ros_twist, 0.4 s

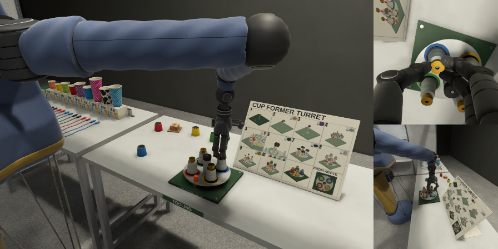R 669 -484 122, 0 1 -100, -98 -21 0, 15, tips 0 -19 176, 15 18 177, -15 17 177. Base. Camera -248 -944 710, 75 53 -40, 57 -82 -2

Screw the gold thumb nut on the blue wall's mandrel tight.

twist: {linear: {x: -0.001, y: -0.005, z: -0.001}, angular: {x: 0.00, y: 0.01, z: -1.81}}
gripper: {position: 0.000}
thumb: {thumb_x: 0.000, thumb_y: 0.000, thumb_z: 0.000}
index: {index_x: 0.000, index_y: 0.000, index_z: 0.000}
middle: {middle_x: 0.000, middle_y: 0.000, middle_z: 0.000}
cmd_vel: {linear: {x: 0.000, y: 0.000}, angular: {z: 0.000}}
